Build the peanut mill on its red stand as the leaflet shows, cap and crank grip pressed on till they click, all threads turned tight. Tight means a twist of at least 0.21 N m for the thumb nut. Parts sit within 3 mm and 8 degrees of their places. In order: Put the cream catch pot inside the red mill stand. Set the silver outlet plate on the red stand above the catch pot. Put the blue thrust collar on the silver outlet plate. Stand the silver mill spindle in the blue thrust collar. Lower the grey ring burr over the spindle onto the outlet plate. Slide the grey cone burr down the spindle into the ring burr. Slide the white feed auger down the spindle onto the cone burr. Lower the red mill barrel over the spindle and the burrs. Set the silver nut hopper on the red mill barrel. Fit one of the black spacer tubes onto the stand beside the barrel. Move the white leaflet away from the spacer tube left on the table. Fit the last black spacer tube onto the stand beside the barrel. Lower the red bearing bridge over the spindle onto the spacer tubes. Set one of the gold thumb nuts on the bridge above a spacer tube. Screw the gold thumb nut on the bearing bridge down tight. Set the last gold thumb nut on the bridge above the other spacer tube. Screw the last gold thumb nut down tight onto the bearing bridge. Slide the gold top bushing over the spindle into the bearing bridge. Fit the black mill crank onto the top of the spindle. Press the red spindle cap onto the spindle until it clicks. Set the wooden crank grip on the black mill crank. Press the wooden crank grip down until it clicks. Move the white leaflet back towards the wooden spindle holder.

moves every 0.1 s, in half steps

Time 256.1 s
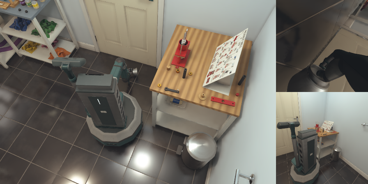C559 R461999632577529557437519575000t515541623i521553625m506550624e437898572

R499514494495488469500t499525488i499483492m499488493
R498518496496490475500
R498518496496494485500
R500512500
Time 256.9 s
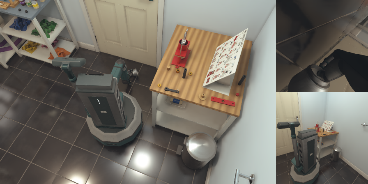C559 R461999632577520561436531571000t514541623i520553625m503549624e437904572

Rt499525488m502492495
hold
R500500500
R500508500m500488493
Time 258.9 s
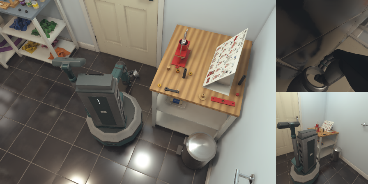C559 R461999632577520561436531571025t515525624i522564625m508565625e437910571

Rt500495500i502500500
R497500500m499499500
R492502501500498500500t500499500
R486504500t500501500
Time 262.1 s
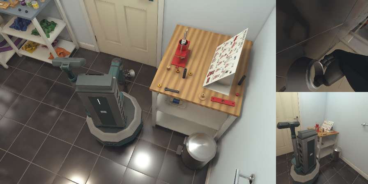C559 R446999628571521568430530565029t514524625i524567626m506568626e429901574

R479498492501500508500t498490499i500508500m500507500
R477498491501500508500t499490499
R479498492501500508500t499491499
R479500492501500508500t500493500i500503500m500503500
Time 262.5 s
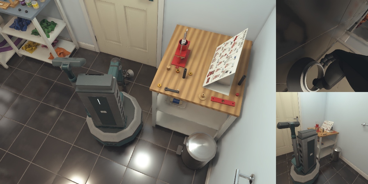C559 R441999627569524568428524565045t514514624i524574626m506574626e426900574

R479502492501498508500t500492500i500505500m500505500
R479502492500498507500m500505500
R479504492500498507500
R479504492501498508500m500502500
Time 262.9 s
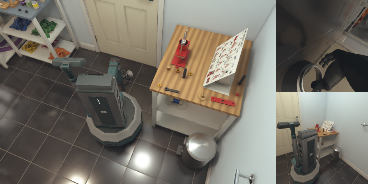C559 R437999625567528569426520564056t515508624i524578626m506579626e424900574

R479506492501500508500t499500500i500501500
R479506492501500508500t500506501
R480508491500500510500t501507501
R481510492500500510500
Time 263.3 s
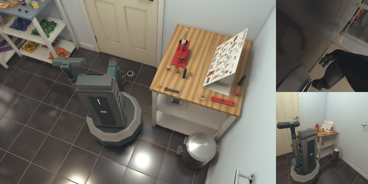C559 R432999623565532569424515564052t515513625i524579626m506579626e421901575

R481510492500500510500
R483512490500500510500
R487514491500502510500
R490516493500502510500
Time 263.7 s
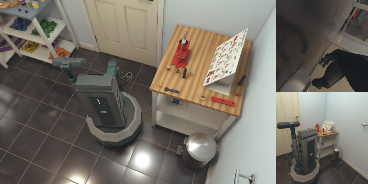C559 R430999622563536569424510564050t515514625i524579626m506579626e420903575

R494516498
R500516503
R505518503
R505518503500502500500
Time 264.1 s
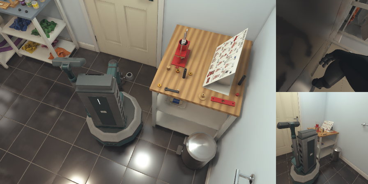C559 R430999622563537569424508565050t515514625i524579626m506579626e420907574

R505516503
R507516505
R503512502
R502506501
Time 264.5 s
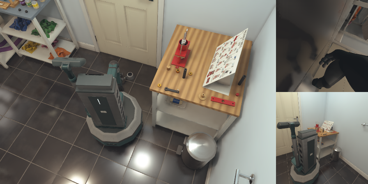C559 R431999623563537568425508566050t515514625i524579626m506579626e420910574

hold
hold
hold
R500474500t500500499
R500448500t500505500i500494500m500494500
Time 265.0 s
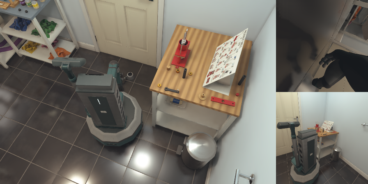C559 R431999622563537568425508566050t515514625i524579626m506579626e420909574

R500422503501502506500t500512500i500488500m500488500
R505416503499506512500i500488500m500488500
R512434504499512522500t500504499i500498499m500498499
R518464506499516529500t501514496i499493498m500493497
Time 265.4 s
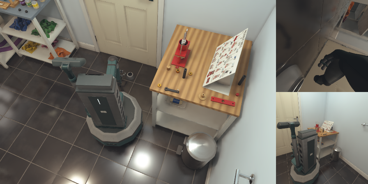C559 R431999623563542565427502568028t515525624i524568625m506568625e421892575

R520486507500518534500t500503499i500497499m500497499
R520492507500520534500t501512497i499492499m500492498
R520494507500520534500t502518494i499490497m499490497
R520496507500520534500t500499501i500501501m500500501
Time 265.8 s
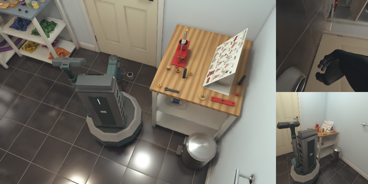C559 R435999624559557557438485577008t516538621i523560623m506561623e424888574

R520494507500520534500t499490504i501506502m500506503
R518494506501520533500
R519494504501520533500m500504501
R521496505501520533500
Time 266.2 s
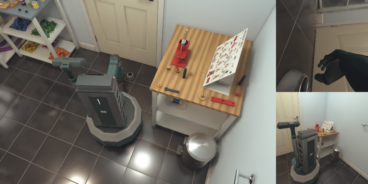C559 R439999625551570550455472585023t515529625i524566625m506566625e428885573

R520496507503520534500
R518496506503520534500
R521496505503522534500
R521496505503522534500
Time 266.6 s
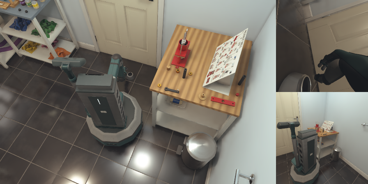C559 R442999626539580545476462589024t515528625i524566625m506566625e431883572

R519496504503520534500
R522496503504520532500
R522496503504522532500
R521496505504522532500
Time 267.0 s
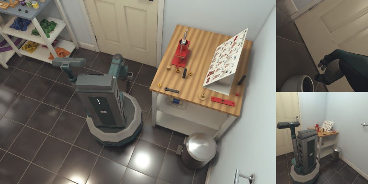C559 R446999626526587542500456590024t515528625i524566625m506566625e435882571

R521496505504522532500
R519498504504522532500
R520498502505522531500
R522498503505522531500
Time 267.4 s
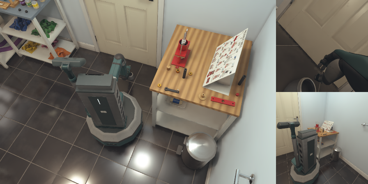C559 R449999627511590542524456587024t515528625i524566625m506567625e438881570

R522498503507522532500
R519498504507522532500
R522504503505522531500
R524510507506522529500
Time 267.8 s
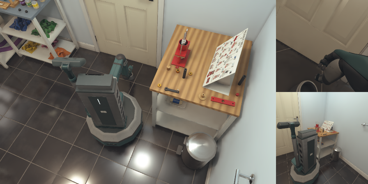C559 R453999628498589545547461579024t515528625i524566625m506567625e441881570

R524526512505516521500
R518538516502508511500
R512532511
R505518503
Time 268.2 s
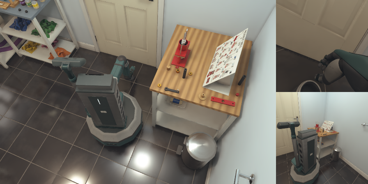C559 R456999631492588548556464575024t515528625i524566625m506567625e443888570

R503510500
R501508498
hold
R500500500500500500500
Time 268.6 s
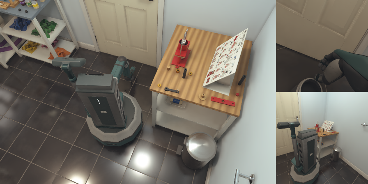C559 R456999631493588548556464574024t515528625i524566625m506567625e443890570

hold
hold
R492504487
R483508476500498500500
R483518478
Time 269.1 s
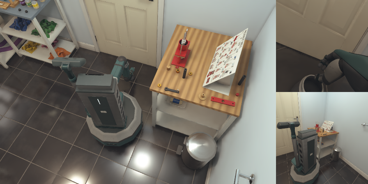C559 R454999628492588548556464575024t515528625i524566625m506567625e442890570

R493528490
R500530500
R504528505
R507524510
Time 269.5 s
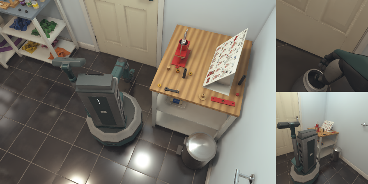C559 R454999628492588547556464575024t515528625i524566625m506567625e442895571

R506522509
R505512506
R502506501500500500500
hold
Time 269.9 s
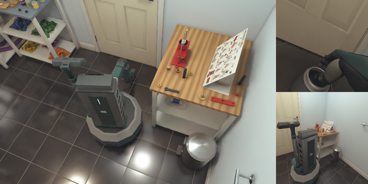C559 R455999629493588548556464575024t515528625i524566625m506567625e443899570

Rt500507500i500495500m500495500
hold
Rt500507500i500495500m500495500
Rt500506500i500495500m500495500
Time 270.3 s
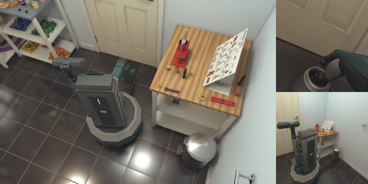C559 R455999629493588548556464575011t515535625i524561625m506561625e442899570

Rt500506500i500495500m500495500
Rt500506500i500494500m500495500
Rt500506500i500494500m500495500
Rt500502499i500494500m500495500
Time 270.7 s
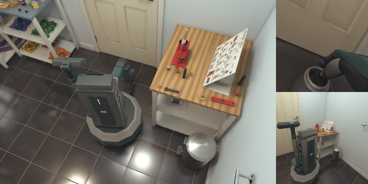C559 R455999629493588548556464575001t515539626i525556626m506556626e442899570

Rt500503498i499498499m500499499
Rt501515494i498493497m500495497
Rt503527488i497489495m499490494
Rt504533483i496485493m499486492
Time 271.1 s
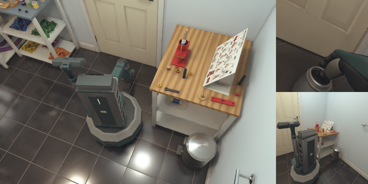C559 R455999629493588548556464575000t515543624i524554625m506555625e443899570

Rt505530485
Rm498485492
hold
hold
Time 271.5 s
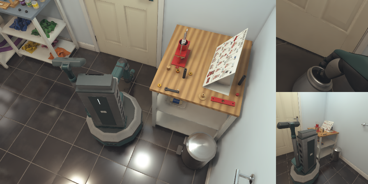C559 R455999629493588548556464575000t515543624i522554625m508555625e442899570

hold
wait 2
R500476500
R500454500
R500436503500498497500
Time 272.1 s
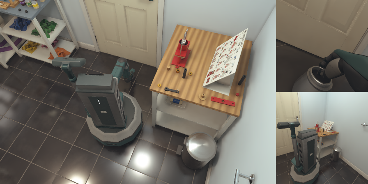C559 R455999629493588548556464575000t515543624i522554625m508555625e442894570

R499436502497496493500
R495448507496490485500
R493470510493484475500
R490488510492480470500m497484491
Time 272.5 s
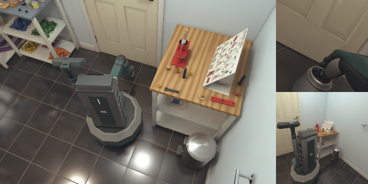C559 R455999630499589545547461579000t515543624i522554625m508555625e441884570

R490496510493478468500
R490500510493478468500
R490502510495480469500
R490502510495480469500
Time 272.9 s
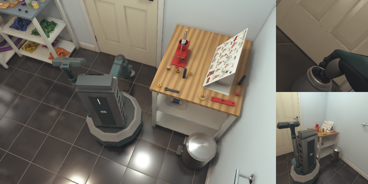C559 R454999632513590541525457587000t515543624i522554625m508555625e439884570

R490502507495480469500
R490502507493480468500
R490502510493480468500
R490502510493480468500
